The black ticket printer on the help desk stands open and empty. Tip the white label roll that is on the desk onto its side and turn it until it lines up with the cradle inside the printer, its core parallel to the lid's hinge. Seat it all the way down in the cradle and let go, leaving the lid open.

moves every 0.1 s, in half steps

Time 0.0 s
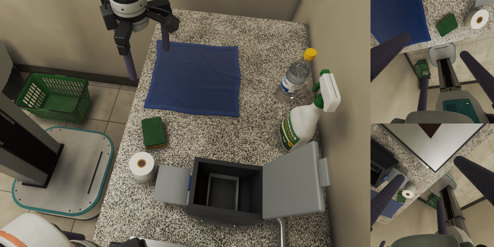C563 R466626244500600500485500401116e376525265 L472617354500600500485500401116e406527423

R497498502 L497498502
L494502494
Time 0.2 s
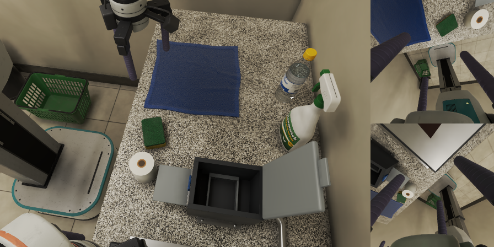C563 R465626244500600500485500401116e376525265 L472617354500600500485500401116e406527423

L488510484502502499500
L480518468506508494500
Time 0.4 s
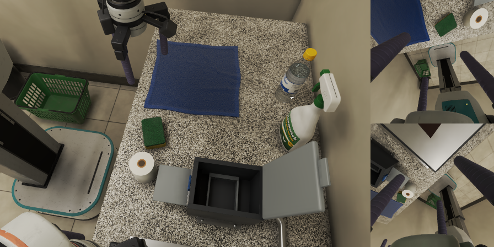C563 R465626244500600500485500401116e376525265 L470619351501600501484501401116e406526421

R498498501 L473524456512514485495
L469528446518522480500
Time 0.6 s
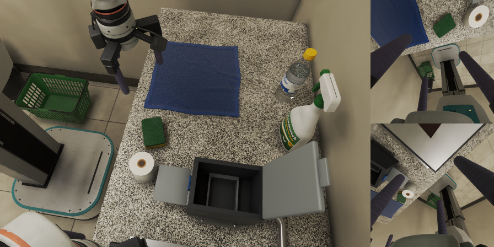C563 R466626244500600500485500401116e376525265 L467622346507599507477508403111e404525415

L470528443523526476500e482494417
L472528447525528475500e479498412
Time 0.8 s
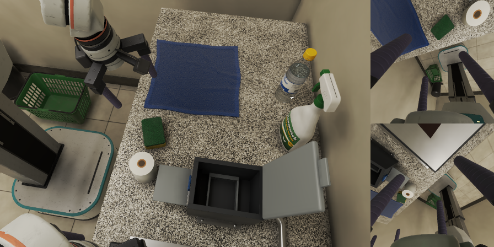C563 R465626244500600500485500401116e376525265 L464626339518597515468520407111e401524406

L473530449523530476496
L476530449523528476500e478508415
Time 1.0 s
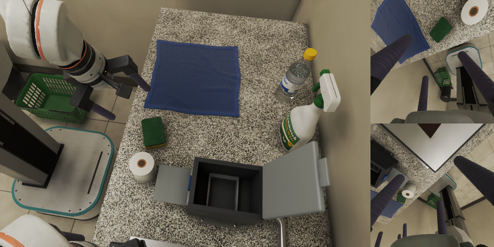C563 R465626244500600500485500401116e376525265 L461629333528593521460532414107e398524396

L477530451525528475500e494518426
L478530450525530475500e505526436
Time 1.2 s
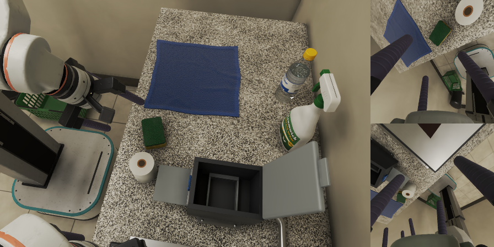C563 R465626244500600500485500401116e376525265 L459633327540588527455544422107e396525388

L481528450522528475500e510530440
L485518464516520481500e522530463
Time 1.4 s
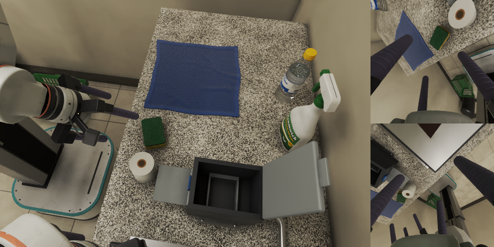C563 R466626244500600500485500401116e376525265 L457636321550581530452555431107e397528381

L492506486506510491497e538524497
Le548520520
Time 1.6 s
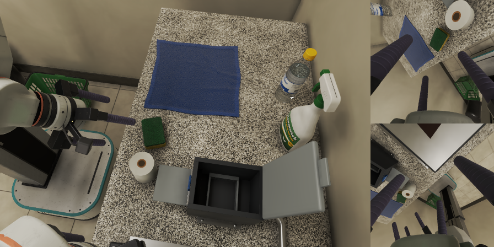C563 R465626244500600500485500401116e376525265 L457637320552580530451557434107e400531380

Le550522523
Le549526519
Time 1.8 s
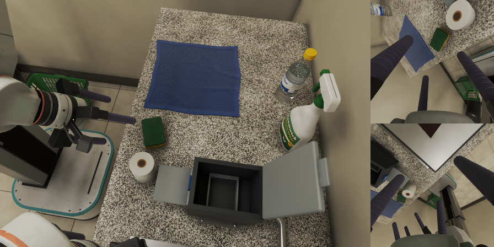C563 R466626244500600500485500401116e376525265 L457637321552580529451556433104e406533383

Le547528518
Le545530517
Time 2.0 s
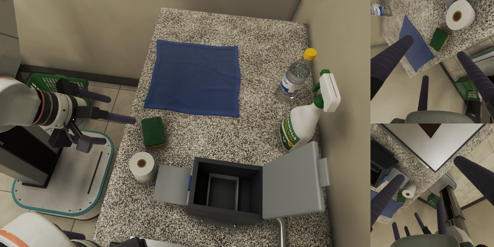C563 R466626244500600500485500401116e376525265 L457637320552580529451556433104e411535386

Le545534517
Le543534516
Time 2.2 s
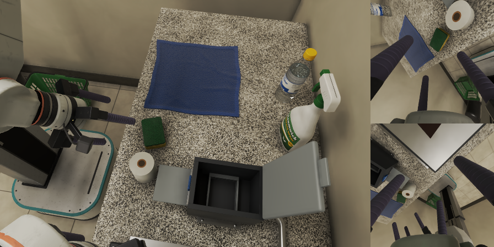C563 R465626244500600500485500401116e376525265 L457637320552580529451556433104e415538388

Le542536514
L498500501502500499500e540538511
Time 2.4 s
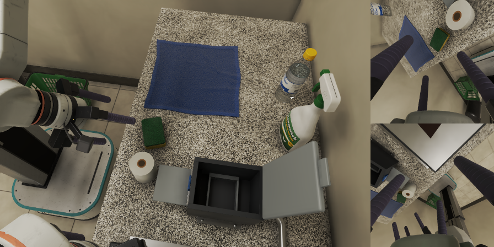C563 R466626244500600500485500401116e376525265 L457637320552580529451556433104e420542390

L493508485509510492500e519530477
L488520465519522481496e501528441
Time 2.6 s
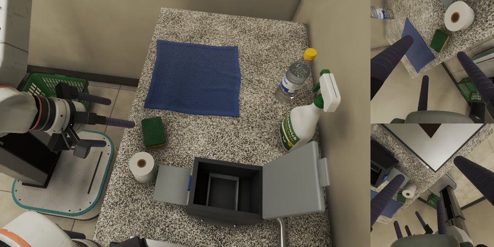C563 R466626244500600500485500401116e376525265 L456638318557576530450561439104e422545389

L487526456525528475500e491530424
L487526456525530473496e483528423
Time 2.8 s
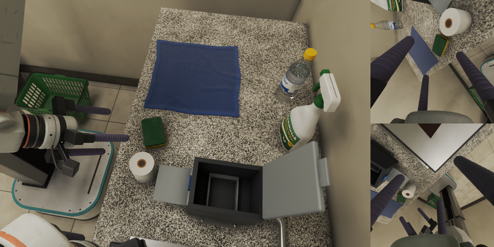C563 R465626244500600500485500401116e376525265 L455641312568567531451572451098e421548380

L493524462524530474500e484530432
L497524469523528476500e501546445
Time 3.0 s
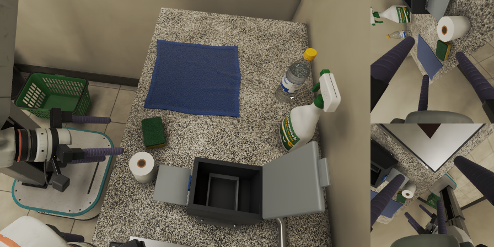C563 R465626244500600500485500401116e376525265 L454644308577557528453581464098e418551372

L498516482516518483500e521550473
Le529542498
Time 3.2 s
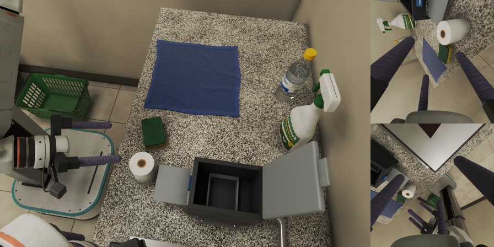C563 R465626244500600500485500401116e376525265 L455646306581552527456585470098e420556369

Le531534512
Le530534514
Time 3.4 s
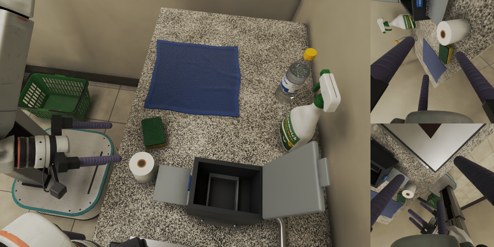C563 R466626244500600500485500401116e376525265 L455646306581552526456584470098e423560370

Le529536513
Le528536511
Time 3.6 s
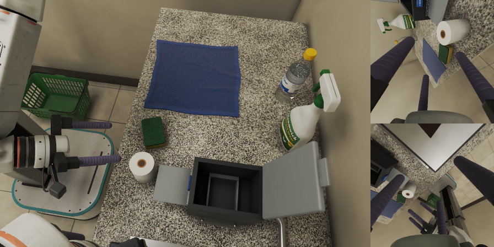C563 R465626244500600500485500401116e376525265 L455646306581552526455584470098e426563371

L500502500502504496497e526540508
L504512491512514488500e518548491
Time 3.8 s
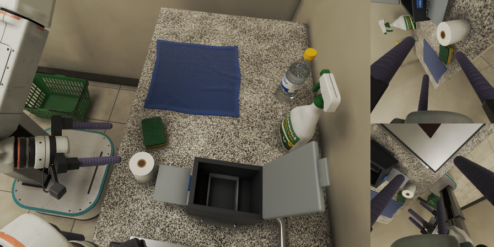C563 R465626244500600500485500401116e376525265 L455646306583550525456586473095e429567372

L505520481521524480496e505546474
L508524479521526477500e498538471
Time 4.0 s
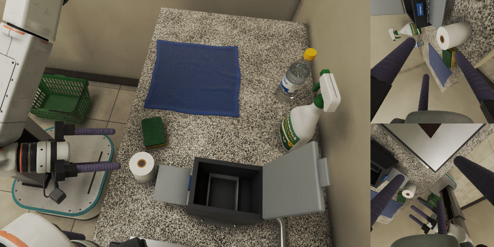C563 R466626244500600500485500401116e376525265 L456649303589541521462591485094e429572369

L513526483518522480497e504540479
L516524492512514488500
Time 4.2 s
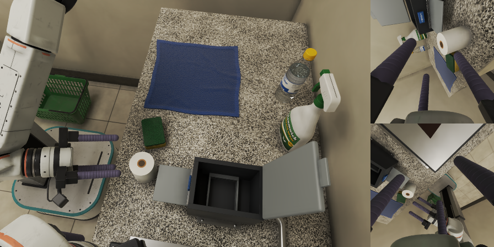C563 R465626244500600500485500401116e376525265 L458652301593534516467594493091e429576367

L517522501504506495500
L509512504
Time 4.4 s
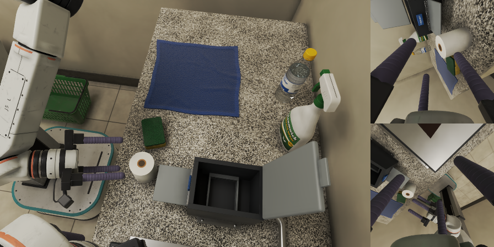C563 R466626244500600500485500401116e376525265 L460655301593532516468595495091e430578367

hold
hold
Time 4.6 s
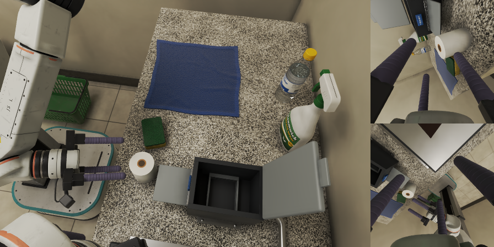C563 R466626244500600500485500401116e376525265 L460655301593532515468595495091e430579366

hold
hold
hold
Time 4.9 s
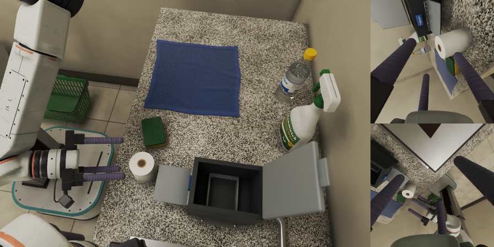C563 R465626244500600500485500401116e376525265 L459655301593533515468595495091e430579367

L499496506
hold
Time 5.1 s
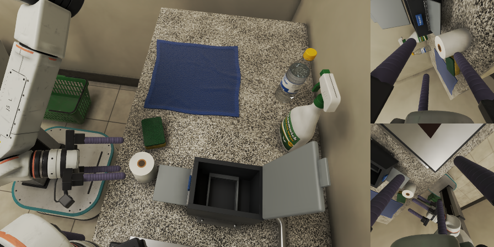C563 R466626244500600500485500401116e376525265 L460655301593533515468595495091e430578367

hold
hold
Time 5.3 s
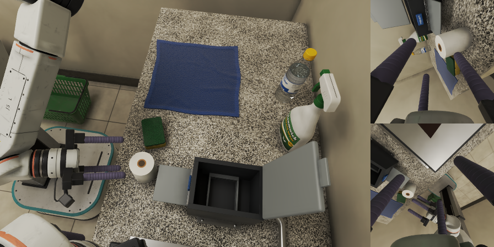C563 R465626244500600500485500401116e376525265 L460655301593533515468595494091e430578367

L504508502
L512522504
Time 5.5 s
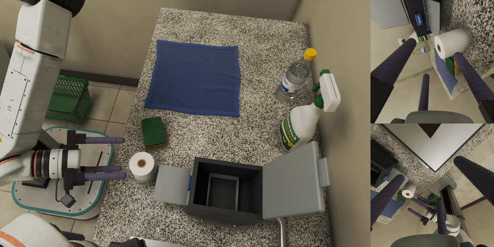C563 R465626244500600500485500401116e376525265 L460655301593533515468595495091e431579367

L523532507e517540508
L533538508e521546515
